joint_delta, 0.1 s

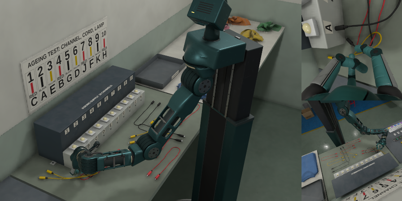R joints 3 33 67 -70 -98 -98, 538 -197 830, -6 -48 -88, 11 87 -48, 27, tips 0 30 106, 15 9 152, -15 9 152. Torso joints 617. Base. Camera 974 1042 2009, -46 -71 -53, -85 53 3

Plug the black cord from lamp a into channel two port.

R509482521503521488500t500500500i500499500m500500500 B500500500
